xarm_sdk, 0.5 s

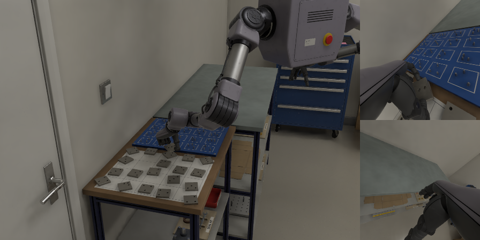R 362 -402 196, 0 0 -100, 100 0 0, 96, tips 15 -12 123, 26 105 124, 5 106 125, -16 106 122, -40 102 103. L 285 419 40, 1 -15 -99, -97 -22 2, 28, tips 15 -17 109, 23 -75 109, 5 -45 63, -12 -43 56, -28 -40 51. Base. Camera -1032 1054 809, 82 -42 -40, -47 -88 -2
right.set_servo_cartesian([362.3, -401.8, 196.1, -180.0, 0.1, 90.0])
right.set_gripper_position(850)
right.move_thumb(15.0, -12.0, 123.1)
right.move_index(25.9, 105.4, 124.4)
right.move_middle(5.0, 106.3, 125.3)
right.move_ring(-16.1, 106.2, 121.7)
right.move_little(-39.7, 102.0, 103.2)
left.set_servo_cartesian([284.6, 418.5, 40.1, 178.7, -8.5, -76.9])
left.set_gripper_position(250)
left.move_thumb(14.9, -16.6, 109.1)
left.move_index(23.5, -74.8, 109.0)
left.move_middle(5.0, -44.9, 62.8)
left.move_ring(-11.8, -43.3, 55.5)
left.move_little(-27.7, -39.9, 50.9)
base.move(0.0, 0.0, 0.0)

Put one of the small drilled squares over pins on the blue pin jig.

right.set_servo_cartesian([362.6, -401.7, 196.1, -180.0, 0.0, 90.0])
left.set_servo_cartesian([290.0, 328.5, 40.9, 178.7, -8.9, -97.8])
left.set_gripper_position(113)
left.move_thumb(16.6, -26.1, 106.9)
left.move_index(22.5, -66.7, 106.7)
left.move_middle(5.0, -44.1, 63.3)
left.move_ring(-11.6, -42.7, 55.6)
left.move_little(-27.3, -39.2, 51.4)
